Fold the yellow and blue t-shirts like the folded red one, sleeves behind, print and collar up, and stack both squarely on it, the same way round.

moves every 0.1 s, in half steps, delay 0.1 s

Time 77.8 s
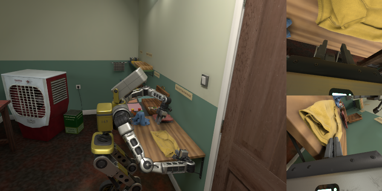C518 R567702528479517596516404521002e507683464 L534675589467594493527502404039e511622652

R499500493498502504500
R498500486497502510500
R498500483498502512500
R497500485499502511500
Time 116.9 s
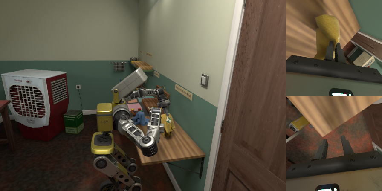C518 R524670509501600500599499486038e509633440 L556659591533588465561452437007e499632667

L500500500500498500500
hold
hold
hold
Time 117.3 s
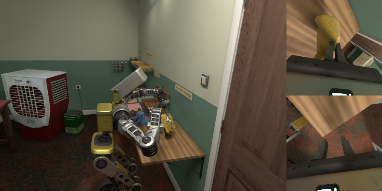C518 R524670509501600500599499486038e509633440 L556659591534588466561452437007e499632667

L502498505500494500500
L503496511498488499500
L504494513496486498500
L503496515496486498500
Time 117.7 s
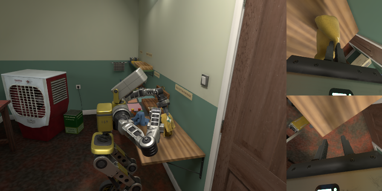C518 R524671509501600500599499486038e509633440 L556658592536587467564451441007e498632668

L503496515499484497500
L504496513499484497500
L504498513498486499500
L503498515498486499500
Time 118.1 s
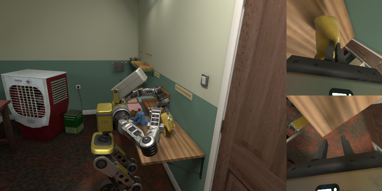C518 R524671509501600500599499486038e509633440 L557657595541586470570449449007e496631669

L503498515501484498500
L504496513501484498500
L504498513500486500500
L503498515498486499500
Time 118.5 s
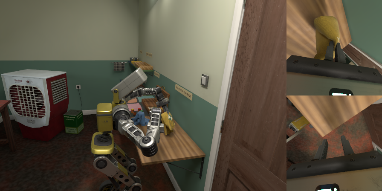C518 R524671509501600500599499486038e509633440 L558657599545586475575449458007e495631670

L503498515499484497500
L503498513501484498500
L504498513501486498500
L503498515498486499500
